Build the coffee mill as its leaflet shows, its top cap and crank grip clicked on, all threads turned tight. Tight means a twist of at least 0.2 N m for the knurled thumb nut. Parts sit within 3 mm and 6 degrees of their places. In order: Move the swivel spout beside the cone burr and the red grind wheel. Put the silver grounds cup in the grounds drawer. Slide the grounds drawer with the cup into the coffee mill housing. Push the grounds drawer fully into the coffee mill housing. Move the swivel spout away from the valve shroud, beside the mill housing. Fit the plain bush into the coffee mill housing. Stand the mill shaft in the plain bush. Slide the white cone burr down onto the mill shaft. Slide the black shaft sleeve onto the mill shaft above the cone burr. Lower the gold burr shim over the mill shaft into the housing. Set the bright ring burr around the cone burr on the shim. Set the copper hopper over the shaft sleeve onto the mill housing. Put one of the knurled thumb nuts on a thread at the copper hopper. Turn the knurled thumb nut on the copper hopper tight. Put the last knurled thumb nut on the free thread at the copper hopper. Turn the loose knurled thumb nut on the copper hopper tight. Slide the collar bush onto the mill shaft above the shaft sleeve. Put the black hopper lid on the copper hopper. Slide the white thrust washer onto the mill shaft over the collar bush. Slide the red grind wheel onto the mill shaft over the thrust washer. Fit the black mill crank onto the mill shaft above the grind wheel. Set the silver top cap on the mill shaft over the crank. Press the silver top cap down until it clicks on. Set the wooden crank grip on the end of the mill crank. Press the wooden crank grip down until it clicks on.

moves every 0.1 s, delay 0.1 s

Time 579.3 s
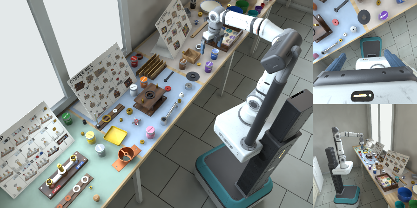C552 R579769563500600500586500551110e646702499

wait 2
Re500497500
R500501500e499493501
Re499489501
Re499486501
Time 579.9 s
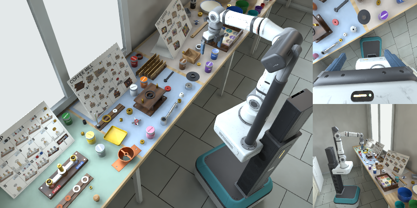C552 R579770563500600500586500551110e646701499

Re499484501
Re498482502
Re497480502
Re497478503
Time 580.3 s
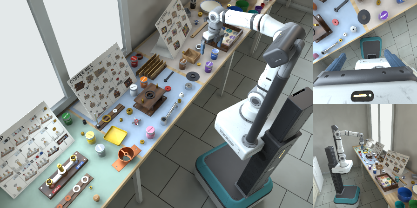C552 R579769563500600500586500551110e645693500

Re496478503
Re496478504
Re496478504
Re496479504
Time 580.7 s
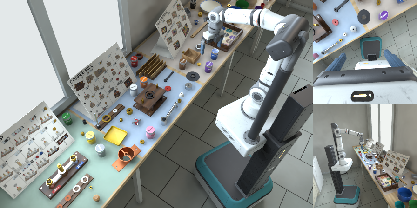C552 R579770563500600500586500551110e644686501

Re496481504
Re496483504
R500499500e496485504
Re497488503
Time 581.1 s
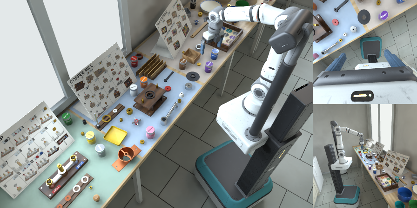C552 R579770563500600500586500551110e641676504

hold
R500499500e499495501
hold
hold
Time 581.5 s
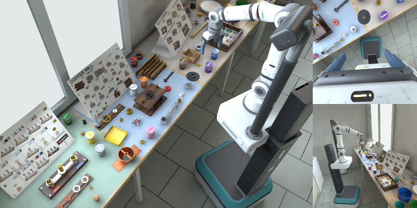C552 R579769563500600500586500551110e641674504

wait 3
B500500503
B500500507
B500500512
B500500520
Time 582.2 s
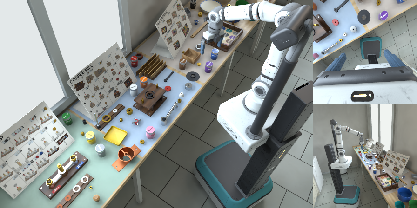C552 R579769563500600500586500551110e641674504

B500500526
B500500532
B500500538
R500500499 B501501544
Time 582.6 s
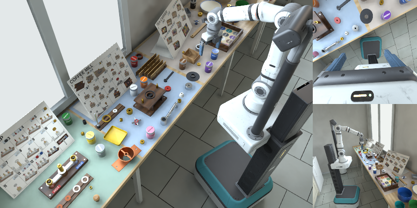C552 R576769559500600500583500555110e640674503

B501501550
B500501555
B499501560
B500501565
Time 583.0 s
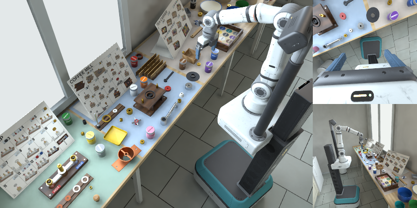C552 R570769552500600500579500562110e639674503

R499500499 B500502570
B500502575
B500502579
B501502584
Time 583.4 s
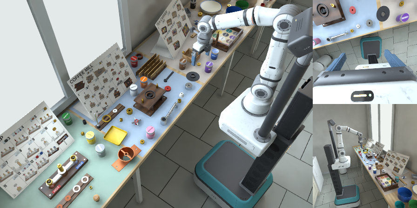C552 R561769538500600500568500573110e637674500

B501503589
B500503595
B500504599
B500505600
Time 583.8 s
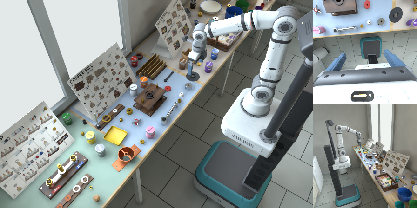C552 R554769521500600500553500585110e635674497

B500505604
B500505609
R502499500 B502508611
B501508611
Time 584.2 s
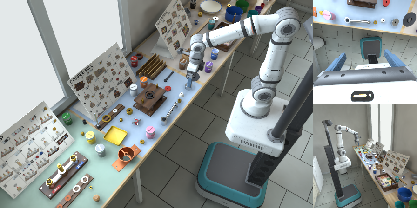C552 R550769503500600500536500593110e634674494

B497504609
B498507612
B501511608
B500508611
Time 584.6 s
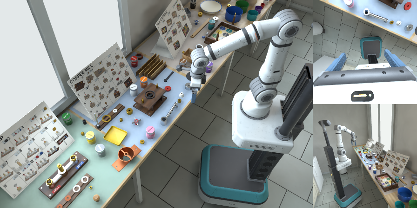C552 R550769473499600500509500600110e632674488

B499506614
B504511613
B505513608
B502506600
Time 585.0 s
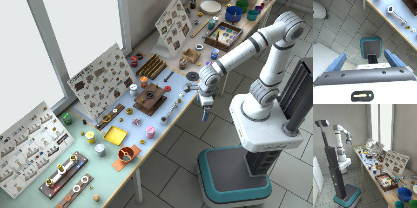C552 R557769448499600499484500599110e633674483

B503507608
B506513601
B502508594
B500504598
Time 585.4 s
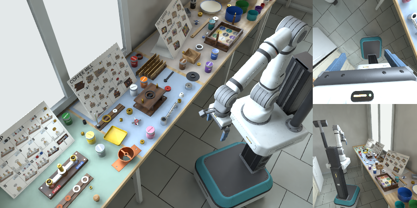C552 R571769421500600500458500591110e635674477

B501509603
B501512601
B497506599
B498507607
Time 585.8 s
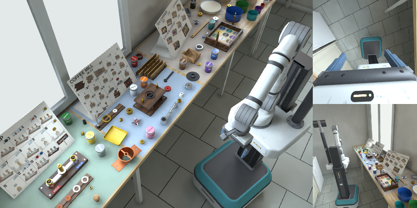C552 R591771399500600501434499575110e637674473

B500514600
B498511595
B496507594
B499511596
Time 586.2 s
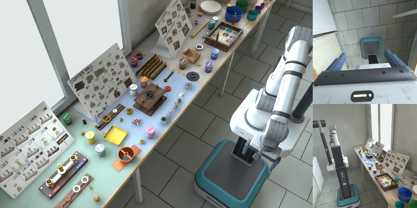C552 R614770388500600501417499556110e641674470

B500514590
B497509584
B497509590
B501514585
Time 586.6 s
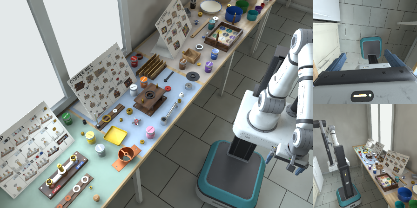C552 R635770382499600501408499538110e644674468

B500513582
B499509580
B501512580
B502515574
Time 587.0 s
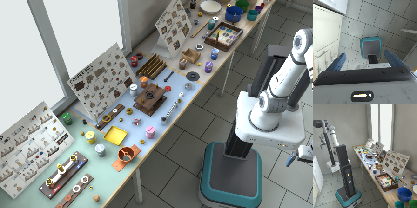C552 R655769383500600500402500519110e648674467

B501512570
R496498503 B501511572
B505515566
B504514558
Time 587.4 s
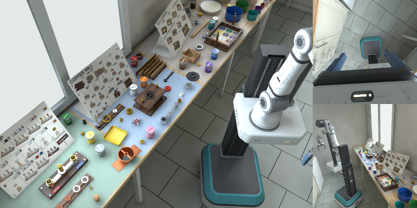C552 R672769386500600499400500502110e651674467

B503511552
B503512549
B503514545
R503502497 B502513541
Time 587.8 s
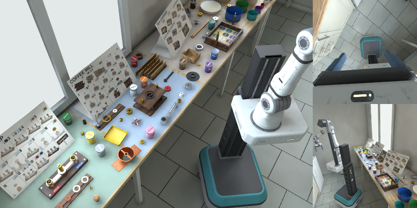C552 R687769388500600500401500488110e655674466

B501512539
B502513534
B501514528
B501513523
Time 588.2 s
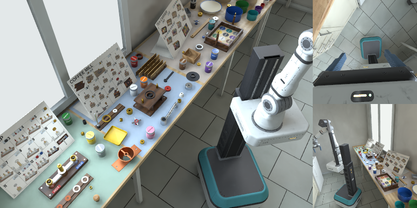C552 R694769390500600500402500481110e656674466

B501513518
R499500500 B501514512
B499514506
B495514500
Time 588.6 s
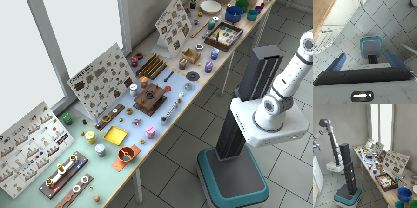C552 R698769392500600500403500477110e657674466

B490514494
B484514488
B478513484
B471513481
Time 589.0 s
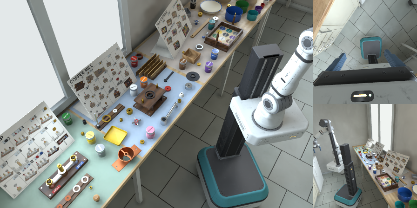C552 R694769394500600500402500481110e655674471

B466512478
B461511474
B456511468
R499500500 B452511462
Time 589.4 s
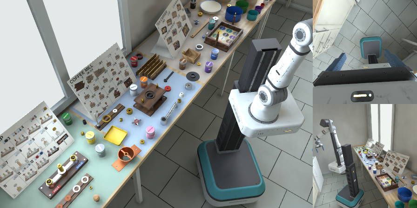C552 R684769405500600500401500489110e652674486

B448510458
B445509453
B442509449
B441509445
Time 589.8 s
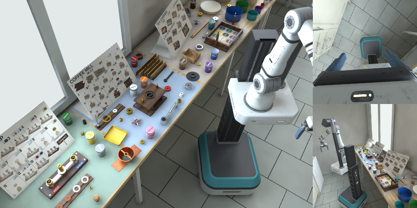C552 R672769420500600500400500501110e650674502

B440508443
R499500499 B439508441
B438509440
B440508441
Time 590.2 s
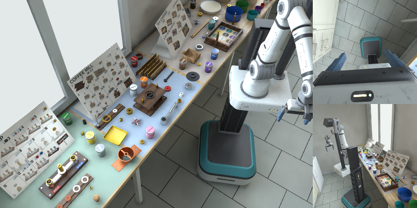C552 R658769442500600500401500516110e649674526

B442507443
B443508444
B445508447
B449506451
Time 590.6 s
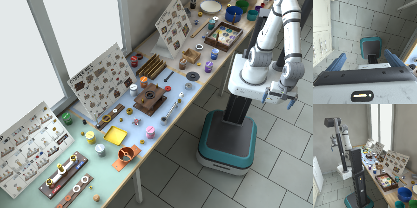C552 R646769466500600500405500532110e652674551

B452506453
B455507458
B459507462
B464506466
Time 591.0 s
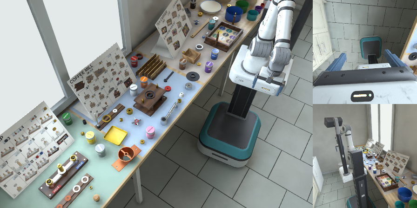C552 R640769489500600500411500545110e657674572

B469507471
R501500500 B474507478
R502500499 B480507484
B485507489
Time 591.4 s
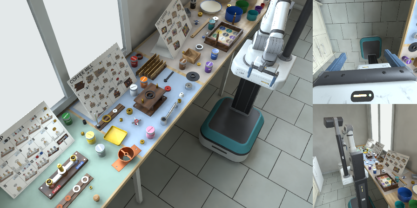C552 R637769505500600500416500554110e663674587

R500500499 B490507494
B495508497
hold
hold
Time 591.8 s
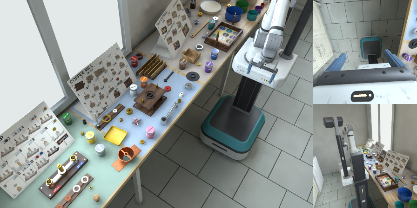C552 R638769509500600500417500556110e664674590

hold
hold
R493503500500500500460 B500500500
R483508499500500500460
